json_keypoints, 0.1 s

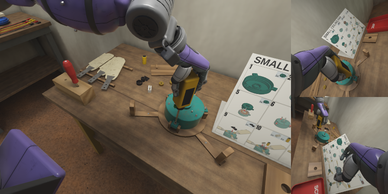R 462 -332 321, 0 0 -100, 61 79 0, 16, tips 17 25 106, 17 69 108, 6 44 74, -10 40 66. L 451 97 223, -1 1 -100, -78 63 1, 36, tips 15 -20 124, 21 -71 126, 4 -71 125, -13 -66 121. Base. Head 32 47. Camera 161 43 490, 58 36 -73, 53 -85 0
{"right": {"points": [461.9, -331.9, 441.3, 451.4, -345.8, 321.3, 473.2, -317.4, 321.4], "thumb": [16.7, 25.3, 106.2], "index": [17.3, 68.7, 107.9], "middle": [6.3, 43.5, 74.0], "ring": [-9.9, 40.5, 66.0]}, "left": {"points": [452.3, 95.7, 343.2, 429.6, 114.8, 223.6, 473.4, 79.4, 222.9], "thumb": [15.3, -19.8, 124.5], "index": [20.9, -70.9, 125.7], "middle": [4.0, -71.2, 125.3], "ring": [-12.8, -66.2, 121.3]}, "base": [0.0, 0.0, 0.000], "head": [0.564, 0.819]}

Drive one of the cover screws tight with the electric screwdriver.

{"right": {"points": [462.4, -332.0, 441.6, 451.8, -346.1, 321.6, 473.8, -317.5, 321.7], "thumb": [16.6, 25.3, 106.1], "index": [17.3, 68.6, 107.9], "middle": [6.3, 43.1, 73.6], "ring": [-9.9, 40.5, 66.1]}, "left": {"points": [451.8, 97.5, 341.3, 440.7, 115.6, 221.4, 461.3, 80.0, 221.1], "thumb": [16.3, -47.7, 116.6], "index": [20.3, -54.7, 121.6], "middle": [4.1, -62.6, 122.8], "ring": [-12.2, -64.4, 121.1]}, "base": [0.2, 0.1, 0.000]}
